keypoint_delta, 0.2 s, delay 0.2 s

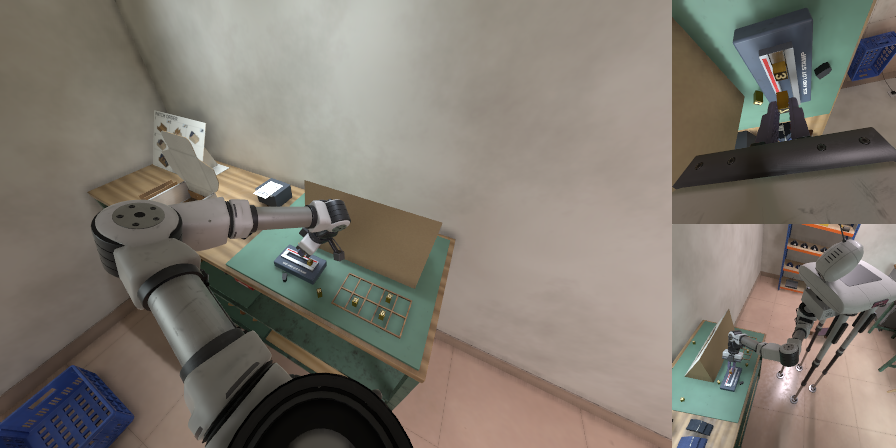R -103 557 477, -45 86 25, -48 0 -88, 15. Base. Head -9 43. Camera 1479, 0 68 73, 100 0 0

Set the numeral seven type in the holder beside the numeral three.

R502518494495499494502499507 B500500500
